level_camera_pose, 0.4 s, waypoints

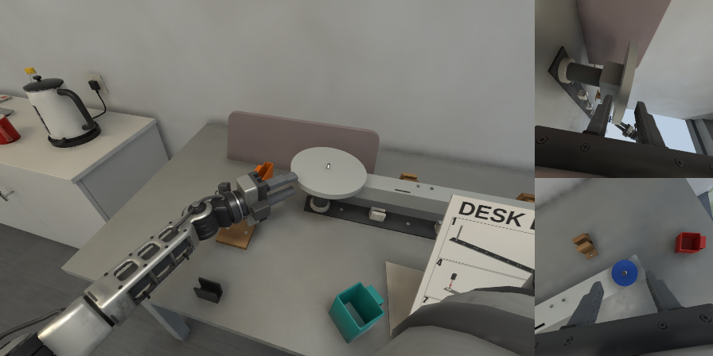R 732 303 237, 22 91 36, 85 0 -52, 62. L 53 359 377, 88 -1 48, -1 -100 0, 34. Base. Head -28 42. Camera 1245, 0 67 74, 100 0 0
R683576309522591536585500448062 L513590344588499548499400500034 B500500500 E500500

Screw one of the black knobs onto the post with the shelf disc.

L501591339587512547510401506034 E499500
